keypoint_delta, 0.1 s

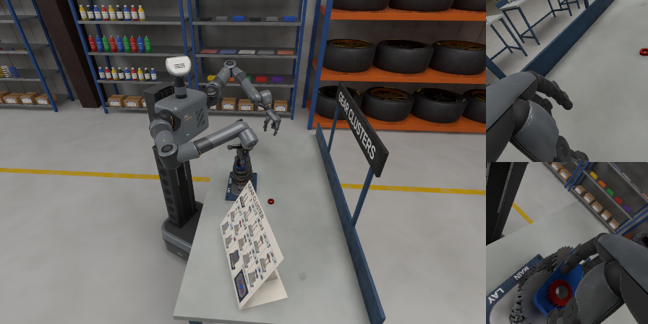R -9 811 1143, -1 100 0, -14 0 99, 33, tips 17 13 124, 27 80 125, 6 44 75, -13 41 66. L 173 824 1485, -19 96 -19, -78 -3 63, 40, tips 17 -8 123, 27 -85 125, 6 -44 75, -13 -40 67. Base. Camera 1881, 0 58 81, 100 0 0

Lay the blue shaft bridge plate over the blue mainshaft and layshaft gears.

R501500500498500507500501493t500505500i500495500m500500500r500500500 L501500500503501498496501504t500500500i500500500m500500500r500500500 B500500500
